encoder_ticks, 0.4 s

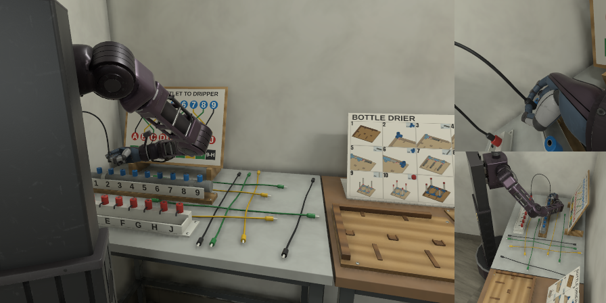R joints 34 42 -52 74 144 -57 -20, 458 -80 119, -47 86 -19, 88 48 1, 2, tips 14 28 90, 17 47 92, 5 37 53, -9 36 47, -18 35 42. Torso joints 711. Base. Camera -613 -220 420, 93 -26 -27, -27 -96 -1
2431,2531,1453,2890,3686,1398,1819,2,14,28,90,17,47,92,5,37,53,-9,36,47,-18,35,42,711,0,0,2048

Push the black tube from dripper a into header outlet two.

2499,2495,1406,2799,3659,1288,1864,0,17,41,84,18,34,84,5,37,53,-9,36,46,-18,35,43,711,0,0,2048
